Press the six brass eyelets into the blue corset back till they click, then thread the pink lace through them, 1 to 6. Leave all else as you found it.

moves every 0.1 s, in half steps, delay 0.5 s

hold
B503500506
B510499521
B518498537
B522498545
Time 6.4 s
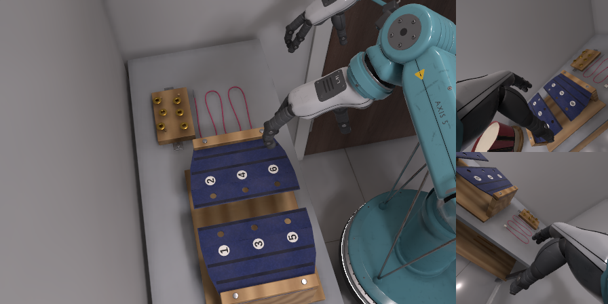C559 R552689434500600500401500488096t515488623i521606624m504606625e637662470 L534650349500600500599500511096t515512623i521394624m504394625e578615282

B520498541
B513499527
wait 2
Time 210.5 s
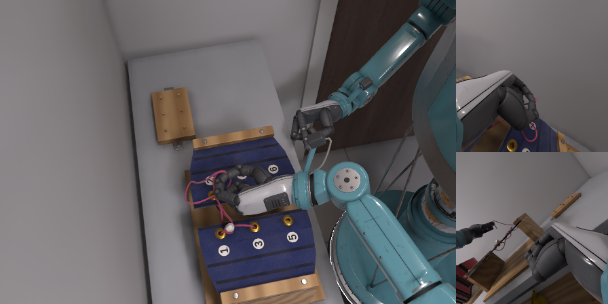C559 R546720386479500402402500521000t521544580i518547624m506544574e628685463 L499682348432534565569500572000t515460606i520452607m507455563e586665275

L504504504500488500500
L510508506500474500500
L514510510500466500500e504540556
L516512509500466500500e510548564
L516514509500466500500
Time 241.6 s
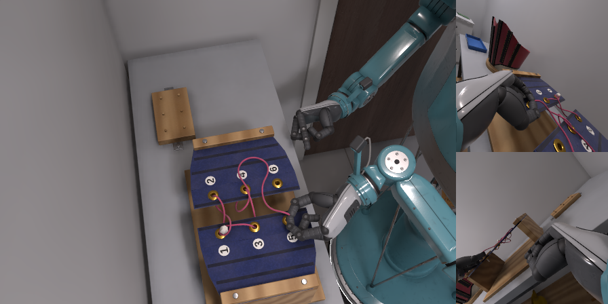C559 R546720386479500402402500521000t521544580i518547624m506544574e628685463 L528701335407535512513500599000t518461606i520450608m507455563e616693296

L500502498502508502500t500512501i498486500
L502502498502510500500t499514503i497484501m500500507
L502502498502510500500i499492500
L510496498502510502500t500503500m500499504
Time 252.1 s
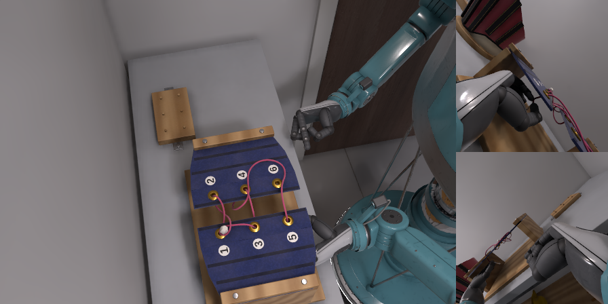C559 R545720386479500402402500521000t521544580i518547624m506544574e628685463 L527711334410489543544500590001t518466606i519443608m507456574e618691285

Lt500495499
Lt500499499i500502499
Lt500493496i501507495m500500499
Lt501486491i502513490m500500497
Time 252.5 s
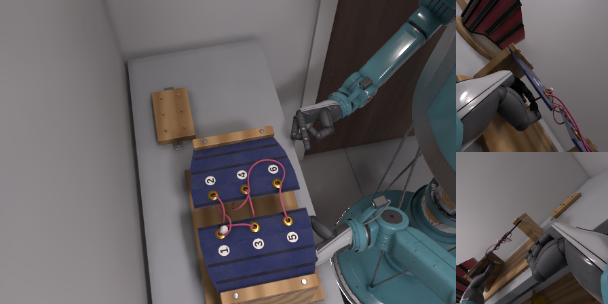C559 R545720386479500402402500521000t521544580i518547624m506544574e628685463 L527711334410489543544500590000t518463607i519449608m507456574e618691285

Lt502482488i504516487
Lt502483489i504515488m500500497
L504500506m500500497
L514500513500502500500m500500497
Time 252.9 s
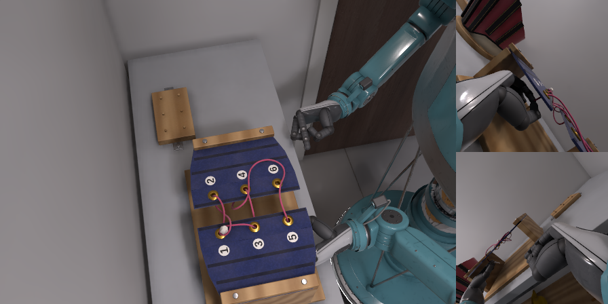C559 R545720386479500402402500521000t521544580i518547624m506544574e628685463 L527711334410489543544500590000t518463607i520450609m507456574e618691285

L527502525500506500500m500500497e506502498
L537504535500510500500m500500497
L550504544500514500500m500500497
L564504558500518500500m500500497
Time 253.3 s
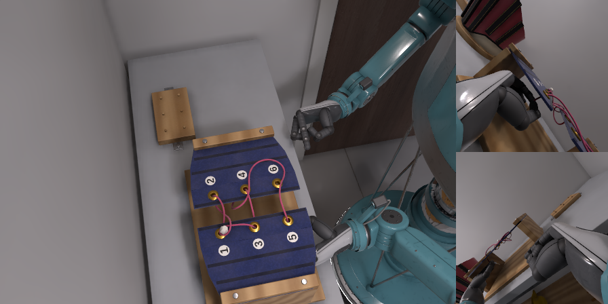C559 R545720386479500402402500521000t521544580i518547624m506544574e628685463 L527711334410489543543500590000t518462607i519451608m507456570e618691285

L564486558500518502500m500500497
L552452548502514504500m500499498e514500490
L529422527504508508500e503494480
L506404506506504510500e495490476
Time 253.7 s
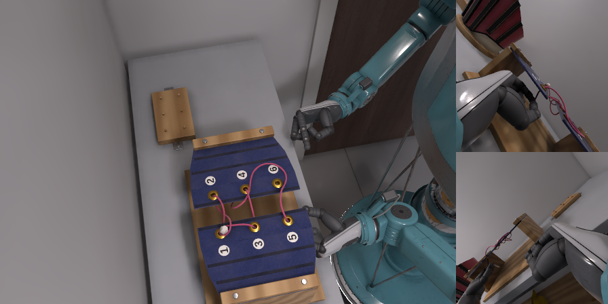C559 R545720386479500402402500521000t521544580i518547624m506544574e628685463 L535712341413490549549500587000t518462607i519451607m507456566e621692285

L488400492506498508500e489488480
L476402487502492504500e484490489
L471414485500490502500e482494495
L478432487500492500500e482496499
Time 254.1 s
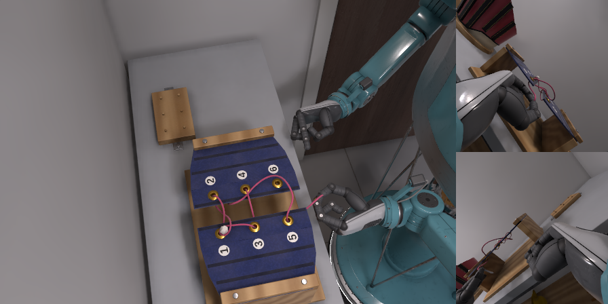C559 R545720386479500402402500521000t521544580i518547624m506544574e628685463 L546703351419487557557500582000t518462607i519451607m507455563e624693283

L484456491
L492480496500498502500
hold
hold
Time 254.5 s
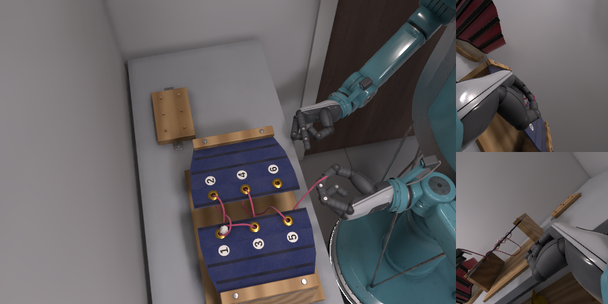C559 R545720386479500402402500521000t521544580i518547624m506544574e628685463 L542683349417483553554500584000t518462607i519451607m507455563e622691280

hold
hold
hold
hold
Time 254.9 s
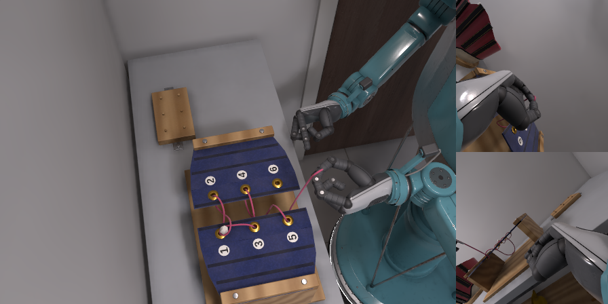C559 R545720386479500402402500521000t521544580i518547624m506544574e628685463 L539677348416483552553500585000t518462607i519451607m507455563e620690280

hold
hold
hold
hold
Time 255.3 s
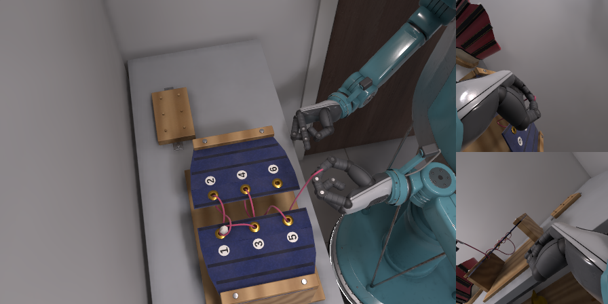C559 R545720386479500402402500521000t521544580i518547624m506544574e628685463 L540677348416483552553500585000t518462607i519451607m507455563e620690280

hold
hold
hold
L467482515502506500500
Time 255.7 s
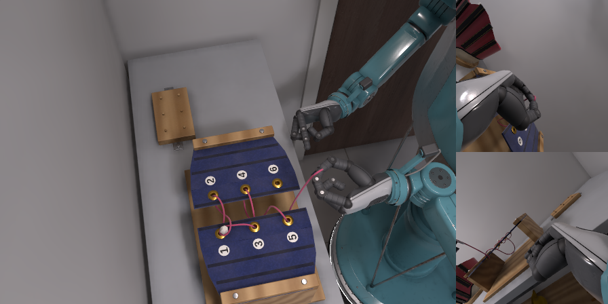C559 R545720386479500402402500521000t521544580i518547624m506544574e628685463 L540677348416483552553500585000t518462607i519451607m507455563e620690280

L433464530502512502500
L413452539502514504500
L409452539502516504500
L409450539504516504500e425470523
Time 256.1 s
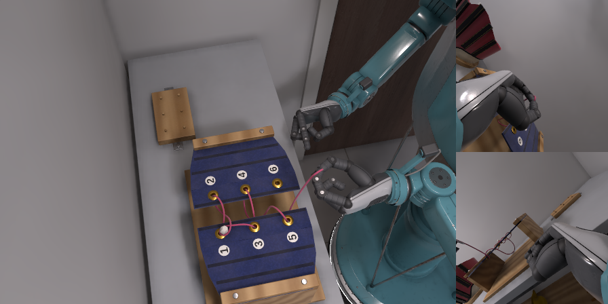C559 R545720386479500402402500521000t521544580i518547624m506544574e628685463 L540677348416483552553500585000t518462607i519451607m507455563e620690280

L411452539502516502500
L419456535502514502500
L433468528500512500500
L457498516494506492500
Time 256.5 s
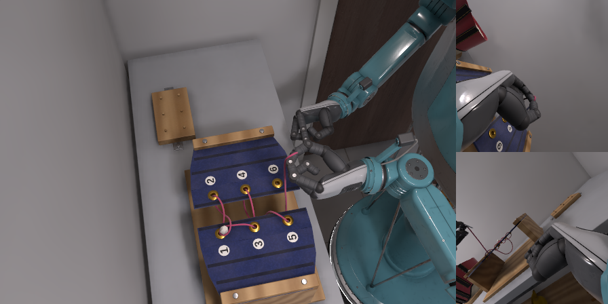C559 R545720386479500402402500521000t521544580i518547624m506544574e628685463 L524669355422480559560500580000t518462607i519451607m507455563e608687285

L478528503485498485500
L490548496479494477500
L494554492475494473500e494492490
L501554484473494471500e493488482
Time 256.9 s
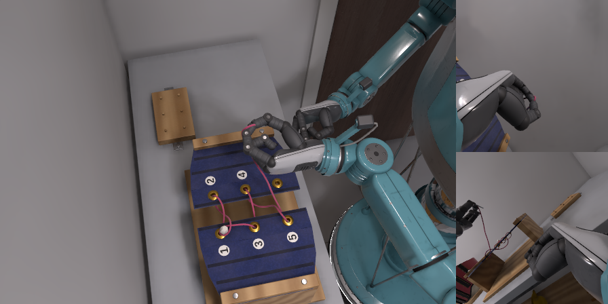C559 R545720386479500402402500521000t521544580i518547624m506544574e628685463 L509661362428477565567500574000t518462607i519451607m507455563e597682289

L513550476473496469500
L527546467475500471500
L537538459477504473500
L539528459481504477500
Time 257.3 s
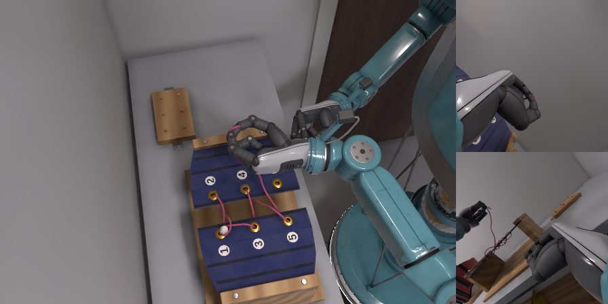C559 R546720386479500402402500521000t521544580i518547624m506544574e628685463 L504669363425497566566500575000t518462607i519451607m507455563e593680290

L535518467485504483500
L521510481492502490500
hold
hold
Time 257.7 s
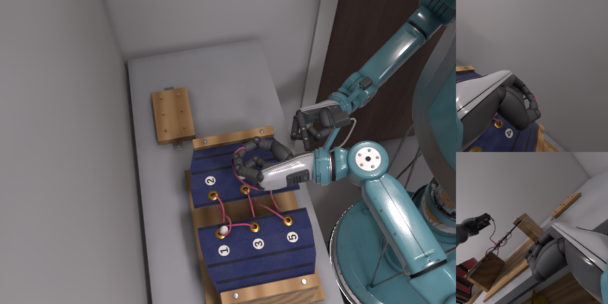C559 R545720386479500402402500521000t521544580i518547624m506544574e628685463 L509680356427524564566500575000t518462607i519451607m507455563e595678282

hold
hold
hold
hold
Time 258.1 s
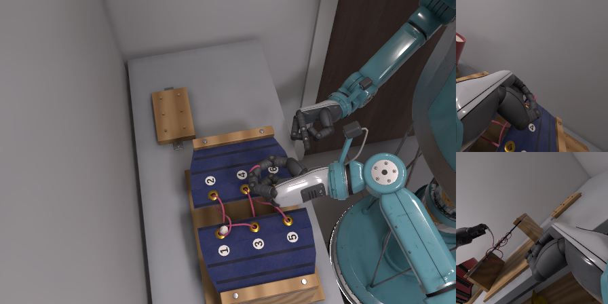C559 R545720386479500402402500521000t521544580i518547624m506544574e628685463 L514682351430534563567500574000t518462607i519451607m507455563e597677277

hold
L506504504500488500500
L512510506500476500500
L516512509500468500500
L516512509500466500500e496524562
L516512509500466500500
L516512507500464500500
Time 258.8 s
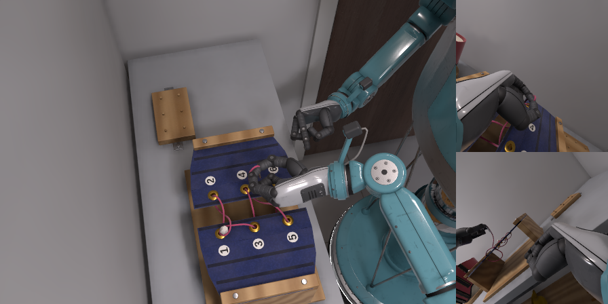C559 R545720386479500402402500521000t521544580i518547624m506544574e628685463 L514683351428534561565500576000t518462607i519451607m507455563e597677278

L516512509500464500500
L516512509500466500500
L516512509500466500500
L516512509500466500500
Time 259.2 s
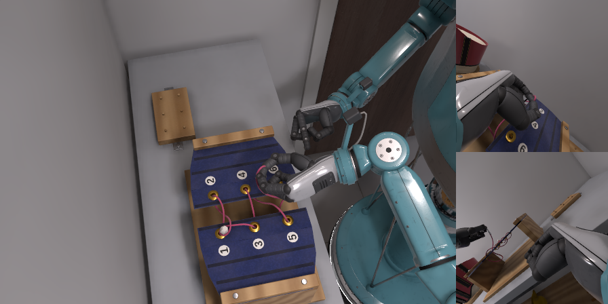C559 R545720386479500402402500521000t521544580i518547624m506544574e628685463 L517685352416534543545500589000t518461606i519451607m507455563e597683290

L514512510500466500500e496498564
L512510508500470500500
L510508506500476500500
L508508504500482498500
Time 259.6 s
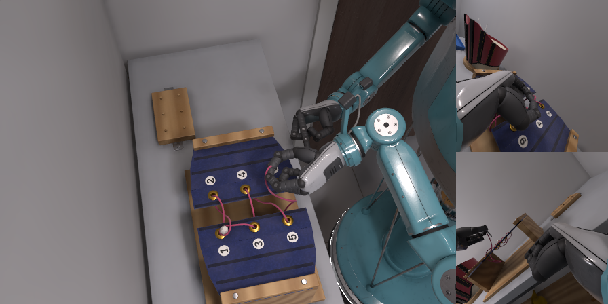C559 R545720386479500402402500521000t521544580i518547624m506544574e628685463 L520688353409534523525499597000t518461606i519451607m507455563e598685301

L504504504500490498500
L500500502500496500500
hold
hold
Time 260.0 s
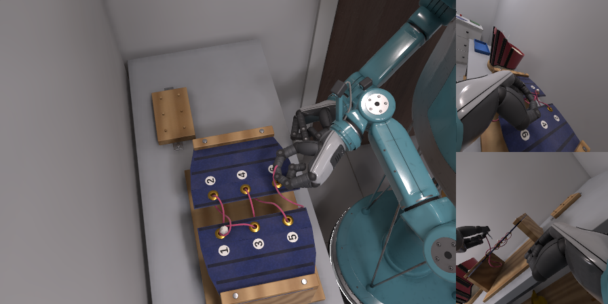C559 R545720386479500402402500521000t521544580i518547624m506544574e628685463 L523690354406534501500499600000t518461606i519451607m507455563e598686316

L500500500
L498504498
L496514494
L496518494
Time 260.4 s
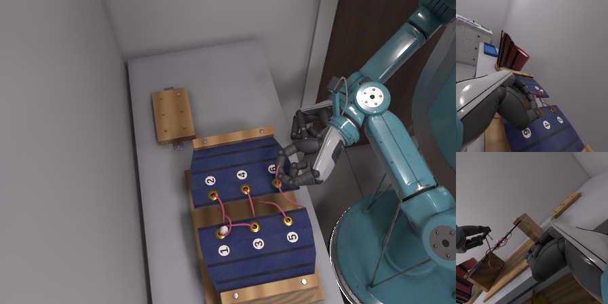C559 R545720386479500402402500521000t521544580i518547624m506544574e628685463 L523690354406534496496500600000t518461606i519451607m507455563e598685319

L498518496
L500512498
hold
L500502500
hold
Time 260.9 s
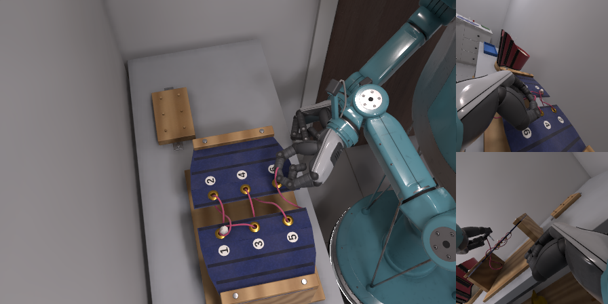C559 R545720386479500402402500521000t521544580i518547624m506544574e628685463 L523693354406534496496499600000t518461606i519451607m507455563e598686318

hold
hold
hold
hold
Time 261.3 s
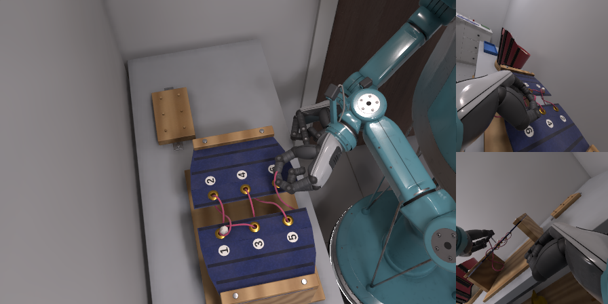C559 R545720386479500402402500521000t521544580i518547624m506544574e628685463 L523694353406534496496500600000t518461606i519451607m507455563e599686318

L502504500
L502508500
L502510498
L500510498
L500510500
L500510500
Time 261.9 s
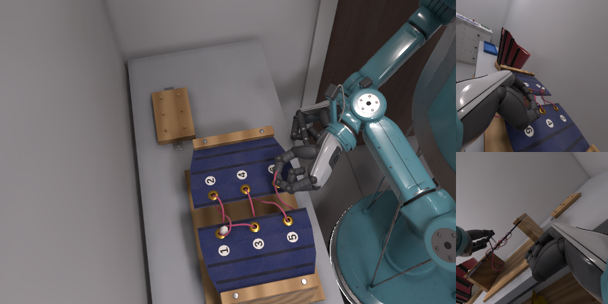C559 R545720386479500402402500521000t521544580i518547624m506544574e628685463 L523694353406534496496500600000t518461606i519451607m507455563e599686318

L502510500500508500500
L504512500500516500500e503504470
L504514498500520500500
L502512498500520500500
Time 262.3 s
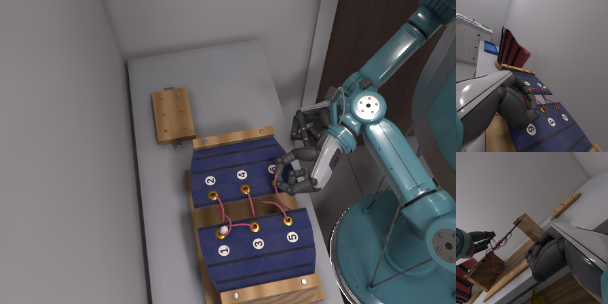C559 R545720386479500402402500521000t521544580i518547624m506544574e628685463 L523696353406534496496500600000t518461606i519451607m507455563e600686318

L502514500500518500500
L504512500500518500500
L504508500500512500500
hold
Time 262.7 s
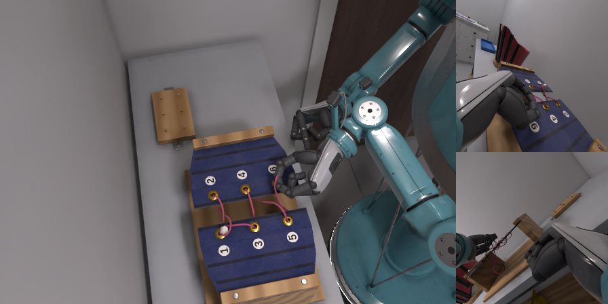C559 R545720386479500402402500521000t521544580i518547624m506544574e628685463 L523698353406534501501500600000t518461606i519451607m507455563e601687316

hold
hold
Lt501485491i503514490
Lt501489494i502510493m500499499
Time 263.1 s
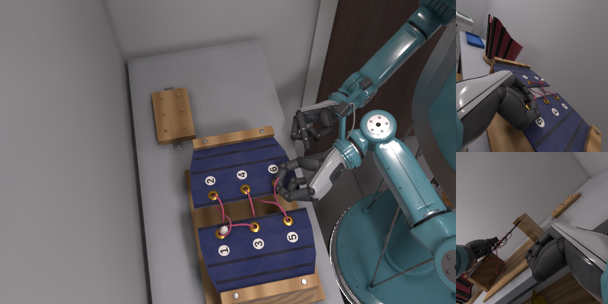C559 R545720386479500402402500521000t521544580i518547624m506544574e628685463 L524701354407534515516500599000t518461606i519451607m507455563e602689307

Lt500492496i501508495
hold
Li501508494
Lt500491495m500501500
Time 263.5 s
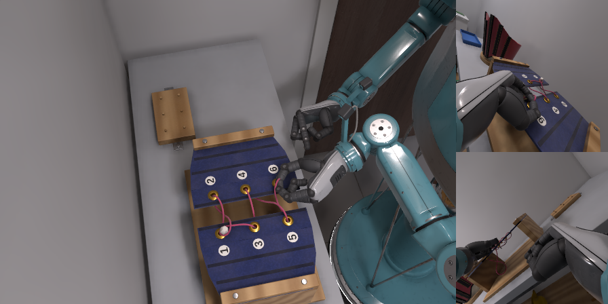C559 R545720386479500402402500521000t521544580i518547624m506544574e628685463 L524701354407534516517500599000t518461606i519451607m507455563e602689307

hold
Li501509494
hold
Lt501490494i502509493
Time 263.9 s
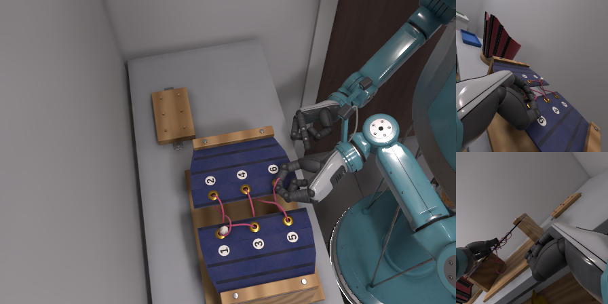C559 R545720386479500402402500521000t521544580i518547624m506544574e628685463 L524701354407534516517500599000t519462607i521450608m507454562e602689307

Li502510493
Lt501489494
hold
hold
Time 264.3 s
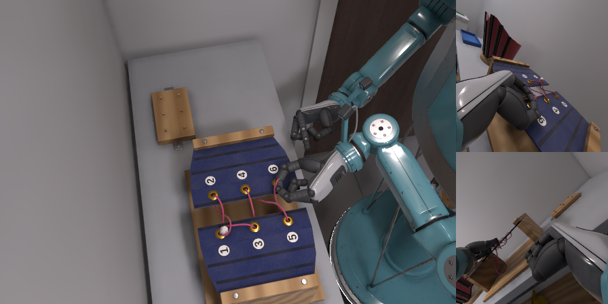C559 R545720386479500402402500521000t521544580i518547624m506544574e628685463 L524701354407534516517500599000t518462607i520450608m507455562e602689307

Lt501488493i502511492
hold
hold
hold
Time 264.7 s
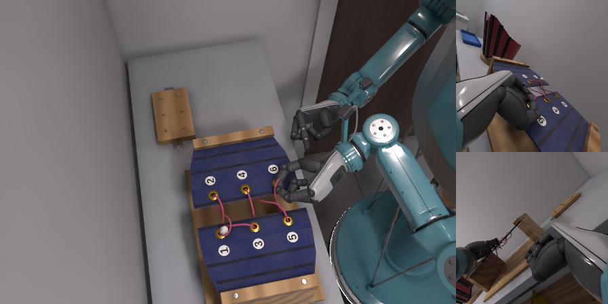C559 R545720386479500402402500521000t521544580i518547624m506544574e628685463 L524701354407534516517500599000t518462607i519450608m507455562e602689307

L500498500500504500500m500500501
L500498498500508500500t500495496i500502495m499501504
L500498498500510500500t499505499i498490499m499502507
L502498500500510500500t499511500i497483500m500500506
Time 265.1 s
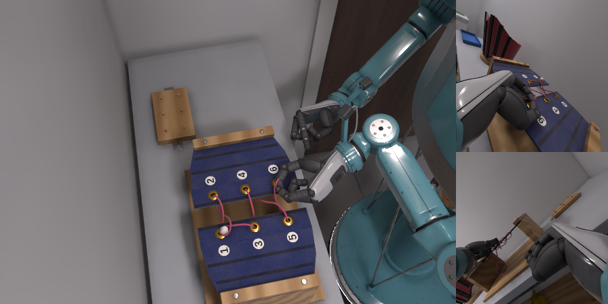C559 R545720386479500402402500521000t521544580i518547624m506544574e628685463 L524701354407534516517500599000t518462607i520450608m507455562e602689307

L502500500500510500500t500513502i498483501m500500504
L504498500500510500500t500509502i499490501m500500502
L514492500500510502500t500503500i500497500m500500505
L526486499502512506500
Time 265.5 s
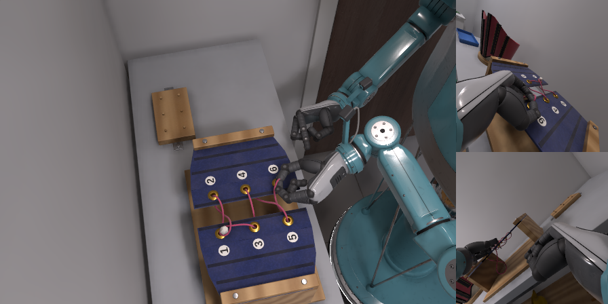C559 R545720386479500402402500521000t521544580i518547624m506544574e628685463 L524701354408534520521500598000t518462605i519447607m506456566e603689305

L536486499504514510500i500501500m500500503e513502460
L542488497507518516500
L546490494509520522500
L548494494511520524500
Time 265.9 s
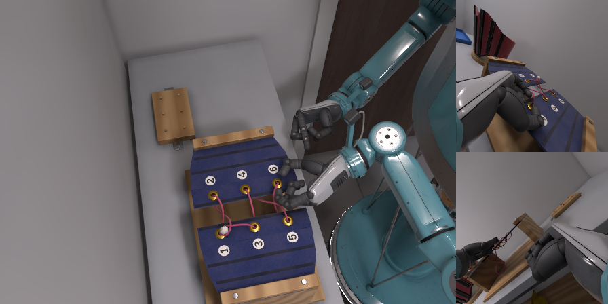C559 R545720386479500402402500521000t521544580i518547624m506544574e628685463 L526700354410534526528500596015t517474607i517432608m506457571e604689301

L548498494513522526500
L544506496513522526500
L538526499513520524500e519496467
L530546505513518522500e513500486
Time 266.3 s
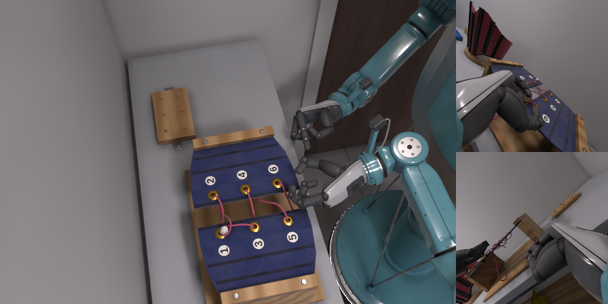C559 R545720386479500402402500521000t521544580i518547624m506544574e628685463 L534697354411523539539499592014t517474606i517432608m506457574e608689291

L514568512511514518500e508506508
L502580514508512512500e503512530
L496572514506508508500e499512534
L496556510504506506500e499510530
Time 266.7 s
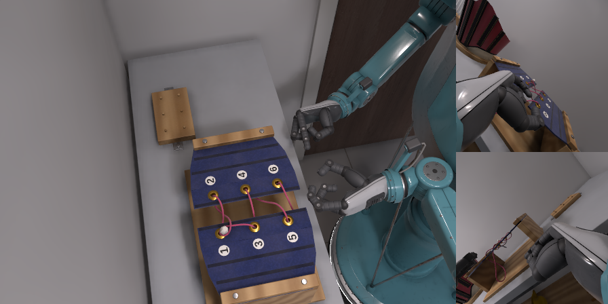C559 R546720386479500402402500521000t521544580i518547624m506544574e628685463 L544698353415504553553499585014t517474606i517432608m506457574e613689282

L498532506
hold
hold
hold
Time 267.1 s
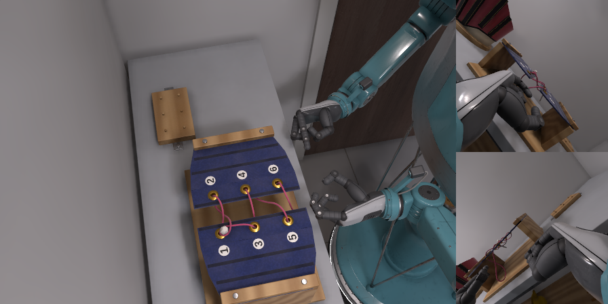C559 R545720386479500402402500521000t521544580i518547624m506544574e628685463 L545712356420491560560500580014t517474606i517432608m506457574e614691286

hold
hold
hold
hold
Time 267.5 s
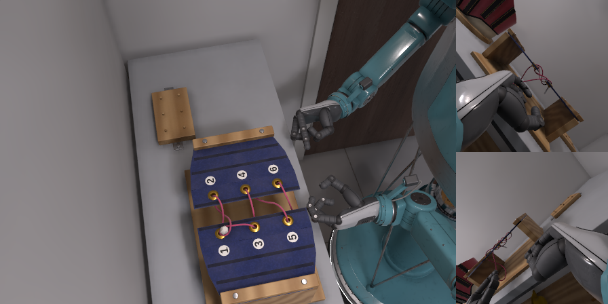C559 R545720386479500402402500521000t521544580i518547624m506544574e628685463 L545716357421490561561500579014t517474606i517432608m506457574e614692289

hold
hold
hold
L472496499498500498500
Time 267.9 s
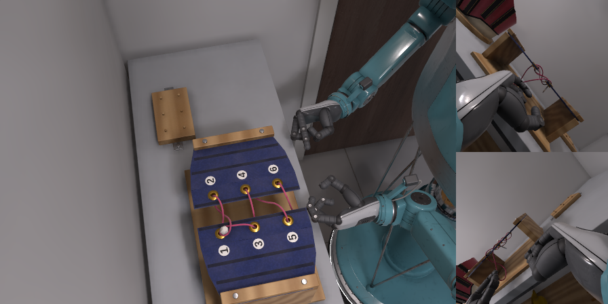C559 R545720386479500402402500521000t521544580i518547624m506544574e628685463 L545716357421490561561500579014t517474606i517432608m506457574e614692289

L442492498496500494500
L420486497494500490500e460482501
L418484497494500490500e456480502
L436482496498500500500e464484505
L458484495506500508500
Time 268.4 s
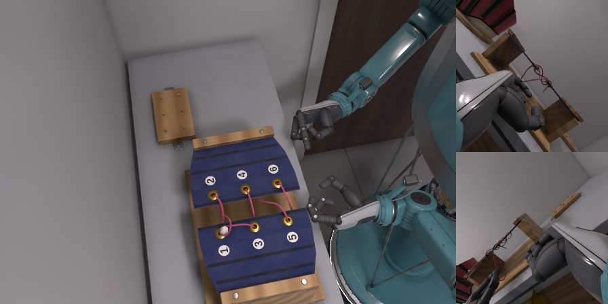C559 R546720386479500402402500521000t521544580i518547624m506544574e628685463 L543716357421491561561500579014t517474606i517432608m506457574e614691289

L476486497508500510500
L484490497506500508500
L488492496504500506500
L492494498504500504500
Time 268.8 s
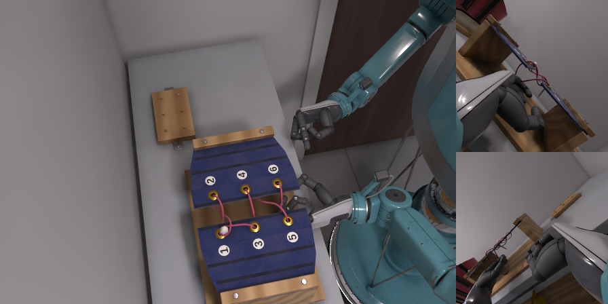C559 R545720386479500402402500521000t521544580i518547624m506544574e628685463 L528713356421496561561500579014t517474606i517432608m506457574e606688289

L496496500
L498498500500500502500
hold
hold
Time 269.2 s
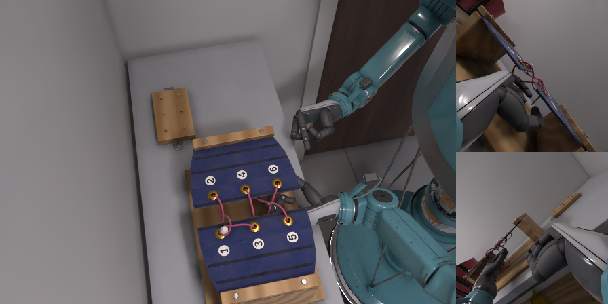C559 R545720386479500402402500521000t521544580i518547624m506544574e628685463 L524711356421488561561500579014t517474606i517432608m506457574e604687291

hold
hold
hold
Lt500495500i500505500
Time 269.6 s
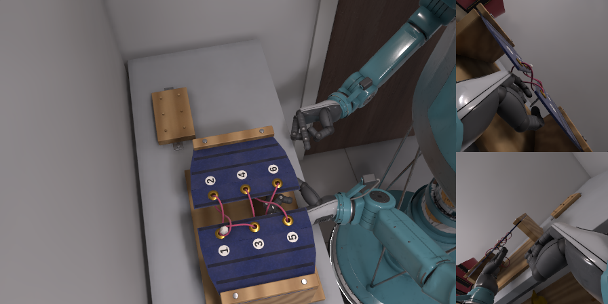C559 R545720386479500402402500521000t521544580i518547624m506544574e628685463 L523710356422486561561500579014t517474606i517432608m506457574e603687291

hold
Li500505500
Li501505500
Li501505500
Lt501498500i501505500
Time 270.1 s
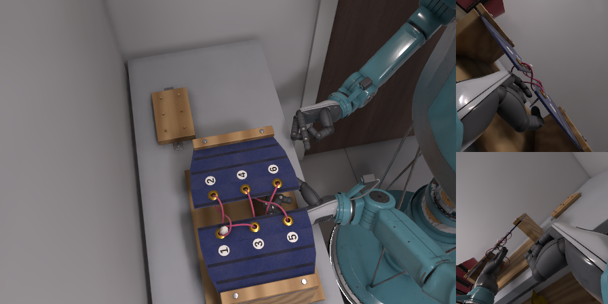C559 R545720386479500402402500521000t521544580i518547624m506544574e628685463 L523710356422486561561500579014t517474606i517432608m506457574e603687292

Lt500497500i500505500
Lt500496500i500505500
Lt500496500i500505500
Lt500497500i501505500
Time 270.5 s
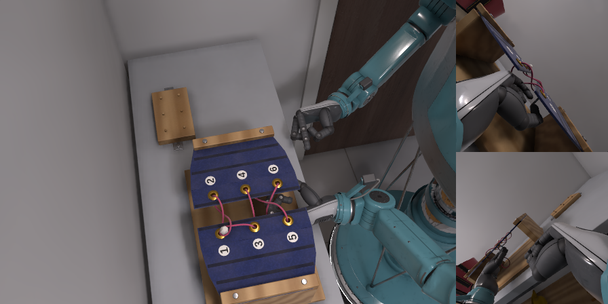C559 R545720386479500402402500521000t521544580i518547624m506544574e628685463 L523710356422486561561500579006t517469607i518438608m506457574e603687292

Lt500497500i501505499
Lt500497500i501505499
Lt500500499i500502499
Lt501493496i501507495m500500499
